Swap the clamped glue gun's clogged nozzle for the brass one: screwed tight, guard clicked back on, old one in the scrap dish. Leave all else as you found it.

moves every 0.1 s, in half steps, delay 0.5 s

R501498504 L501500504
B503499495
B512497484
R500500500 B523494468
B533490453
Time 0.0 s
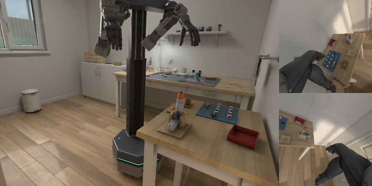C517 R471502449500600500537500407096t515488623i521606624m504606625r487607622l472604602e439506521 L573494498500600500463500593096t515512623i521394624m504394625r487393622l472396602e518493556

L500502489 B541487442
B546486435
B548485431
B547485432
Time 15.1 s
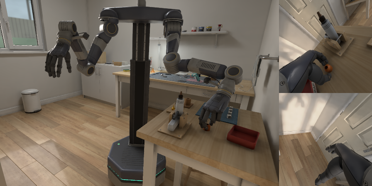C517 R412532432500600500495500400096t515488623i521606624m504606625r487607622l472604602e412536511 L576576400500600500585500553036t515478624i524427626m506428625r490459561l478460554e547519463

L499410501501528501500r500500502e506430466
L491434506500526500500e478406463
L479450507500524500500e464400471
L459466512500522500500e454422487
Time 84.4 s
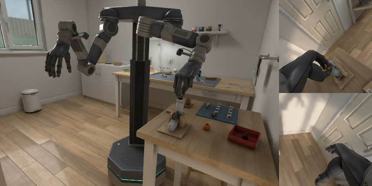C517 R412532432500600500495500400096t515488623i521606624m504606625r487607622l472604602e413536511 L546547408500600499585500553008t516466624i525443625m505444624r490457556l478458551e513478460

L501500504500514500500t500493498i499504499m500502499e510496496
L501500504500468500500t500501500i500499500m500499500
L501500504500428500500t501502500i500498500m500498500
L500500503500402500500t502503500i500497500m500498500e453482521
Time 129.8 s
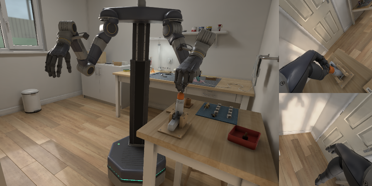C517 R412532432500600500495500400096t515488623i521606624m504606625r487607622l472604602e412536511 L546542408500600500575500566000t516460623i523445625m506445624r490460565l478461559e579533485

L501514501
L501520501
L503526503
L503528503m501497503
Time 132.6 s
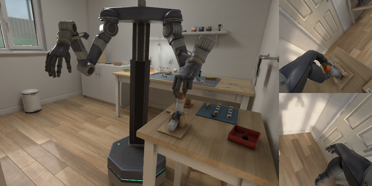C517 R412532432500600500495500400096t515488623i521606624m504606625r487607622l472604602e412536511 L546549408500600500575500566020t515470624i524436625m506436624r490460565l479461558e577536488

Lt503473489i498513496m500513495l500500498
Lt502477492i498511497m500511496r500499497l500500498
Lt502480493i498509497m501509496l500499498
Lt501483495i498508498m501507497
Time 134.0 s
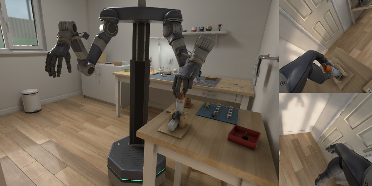C517 R412532432500600500495500400096t515488623i521606624m504606625r487607622l472604602e412536511 L545548408500600500575500566024t515473624i524434625m506434625r490459558l478459553e577536488

L504434516500484500500t500520499i500482499m500480500r500500504
L502424528500484500500
L502420542500484500500r500500502l501500501
L505424557500484500500r500500502l501501502
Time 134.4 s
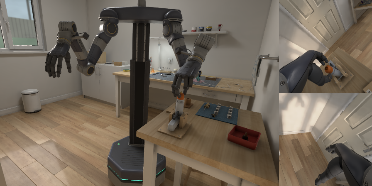C517 R412532432500600500495500400096t515488623i521606624m504606625r487607622l472604602e412536511 L545546408500600500573500569048t515484624i524421625m506422625r490459560l478460554e577535488

L506432561501486499500l500500501
L505446557501486499500l500501501e527480490
L504460547501486501500e540476498
L504474533501488501500e533480499
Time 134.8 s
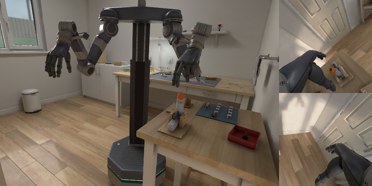C517 R412532432500600500495500400096t515488623i521606624m504606625r487607622l472604602e412536511 L546530412500600499563500578096t515511623i524395624m506395626r490459564l478460557e580532483

L504484521500492500500e520486497
L501492510500496500500e509492497
hold
L500500503
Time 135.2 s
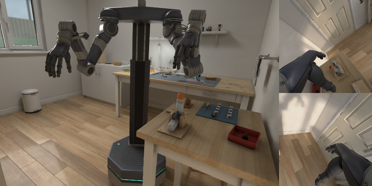C517 R411532432500600500495500400096t515488623i521606624m504606625r487607622l472604602e412536511 L546516424501600499553500585096t515512623i524395624m506394626r490459566l478460559e585528482

L500500503
hold
hold
hold
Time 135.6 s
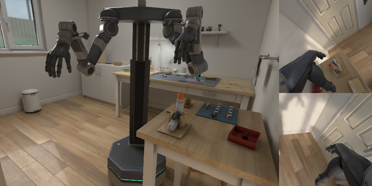C517 R412532432500600500495500400096t515488623i521606624m504606625r487607622l472604602e412536511 L547513428500600499548500588096t515512623i524395624m506394626r490459566l478461559e588526482

hold
hold
hold
hold
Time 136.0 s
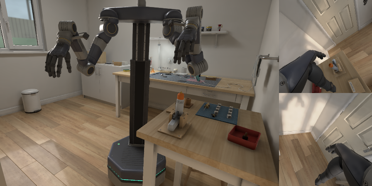C517 R412532432500600500495500400096t515488623i521606624m504606625r487607622l472604602e412536511 L547513428500600499548500587096t515512623i524395624m506394626r490459566l478461559e587526482

hold
hold
hold
hold
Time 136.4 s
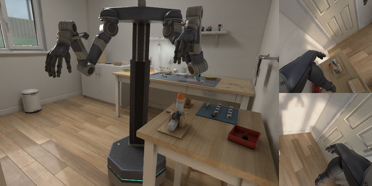C517 R412532432500600500495500400096t515488623i521606624m504606625r487607622l472604602e412536511 L547513428500600499549500587096t515512623i524395624m506394626r490459566l478461559e587526482

done
